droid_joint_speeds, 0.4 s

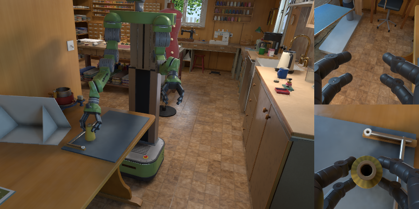R joints -18 29 37 20 14 -60 110, 746 11 74, 55 15 -82, 26 -97 0, 27, tips 19 -21 146, 18 22 146, -18 25 147, -18 -24 146. L joints 29 -32 96 49 29 -69 97, 606 439 275, 78 25 -57, 30 -95 -1, 45, tips 18 30 147, 18 -30 147, -18 -30 146, -18 30 146. Torso joints 692. Base. Camera 1635 678 706, -87 -27 -40, -32 95 5

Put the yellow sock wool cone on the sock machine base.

[0.00, -0.06, 0.13, 0.03, 0.04, -0.12, 0.03, 0.90, 0.000, 0.000, 0.000, 0.000, 0.000, 0.000, 0.000, 0.000, 0.000, 0.000, 0.000, 0.000, 0.00, -0.01, 0.00, 0.00, 0.00, 0.00, 0.00, 0.65, 0.000, 0.000, 0.000, 0.000, 0.000, 0.000, 0.000, 0.000, 0.000, 0.000, 0.000, 0.000, 0.000, 0.000, 0.000, 0.000]
